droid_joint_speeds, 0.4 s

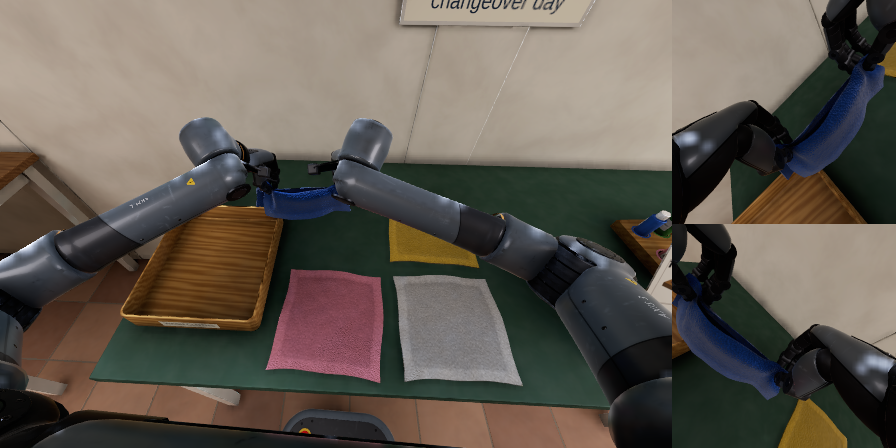R joints 55 32 -57 103 30 -79 60, 611 26 190, 5 1 -100, 97 23 5, 5, tips 19 40 121, 25 62 125, 6 62 125, -13 56 121. L joints 32 61 -36 118 42 -68 44, 601 205 185, 4 -1 -100, -98 19 -4, 4, tips 18 -41 121, 25 -62 125, 6 -62 125, -13 -55 121. Torso joints 698. Base. Head 4 50. Camera 127 5 629, 64 5 -77, 7 -100 0

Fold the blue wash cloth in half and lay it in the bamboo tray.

[0.09, -0.26, -0.11, -0.08, -0.17, -0.08, 0.16, 1.00, 0.000, 0.000, 0.000, 0.000, 0.000, 0.000, 0.000, 0.000, 0.000, 0.000, 0.000, 0.000, -0.34, 0.31, 0.28, 0.13, 0.12, 0.26, -0.12, 1.00, 0.000, 0.000, 0.000, 0.000, 0.000, 0.000, 0.000, 0.002, 0.000, 0.000, 0.002, -0.002, 0.000, 0.000, 0.000, 0.000, 0.00, 0.00]
